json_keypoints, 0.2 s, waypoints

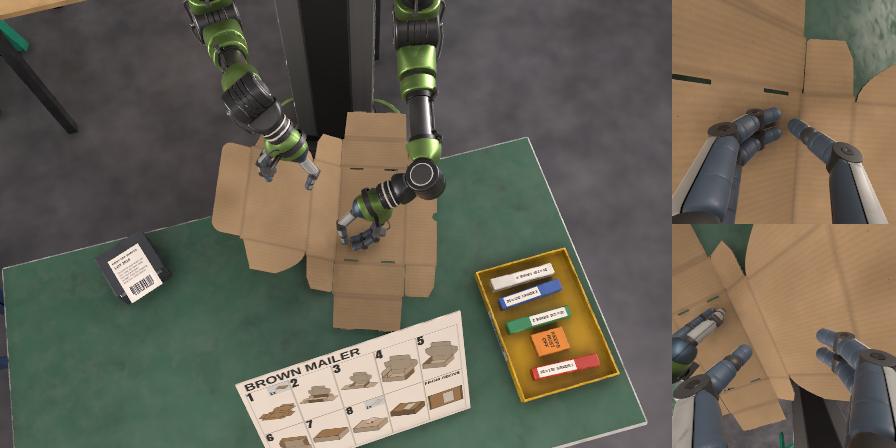R 426 -26 965, 17 -3 -98, -26 -96 -2, 71, tips 0 -44 146, 12 43 147, -12 44 147. L 507 111 825, 41 -40 -82, 0 -90 43, 6, tips 0 13 145, 12 -12 147, -12 -9 145. Base. Camera 1007 178 2210, -36 -7 -93, -9 100 -4
{"right": {"points": [405.1, -22.0, 1083.6, 437.7, 18.0, 966.1, 413.8, -69.5, 964.7], "thumb": [0.0, -44.3, 145.6], "index": [11.5, 43.3, 146.8], "middle": [-11.5, 43.6, 146.7]}, "left": {"points": [458.1, 158.7, 923.6, 507.1, 99.3, 830.7, 507.1, 122.9, 819.3], "thumb": [0.0, 12.9, 145.3], "index": [11.5, -11.6, 146.7], "middle": [-11.5, -9.2, 145.4]}, "base": [0.0, 0.0, 0.000]}

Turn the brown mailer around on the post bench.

{"right": {"points": [360.7, -61.5, 1079.9, 386.7, -29.5, 958.2, 354.9, -115.9, 963.6], "thumb": [0.0, -45.0, 145.6], "index": [11.5, 44.8, 146.8], "middle": [-11.5, 44.7, 146.6]}, "left": {"points": [457.8, 157.6, 921.6, 506.7, 96.8, 829.3, 506.8, 123.0, 816.7], "thumb": [0.0, 13.1, 145.3], "index": [11.5, -11.5, 146.4], "middle": [-11.5, -14.2, 147.4]}, "base": [0.0, -0.1, 0.000]}
